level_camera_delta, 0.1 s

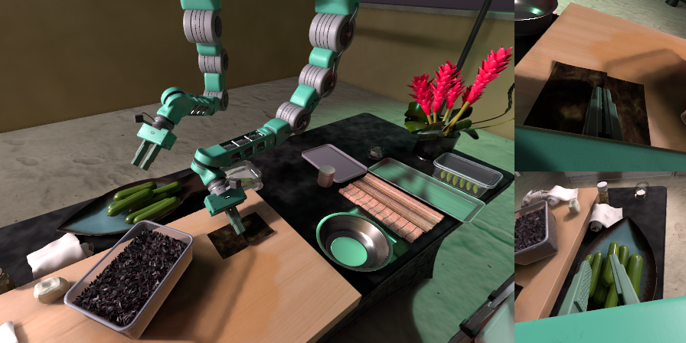R -363 466 656, -42 59 -69, -86 -1 51, 32. L -35 576 486, 47 55 -69, -83 1 -56, 1. Base. Camera 1388, 0 59 81, 100 -1 0

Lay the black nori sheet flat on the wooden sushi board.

L500501500500500500512 B500500500
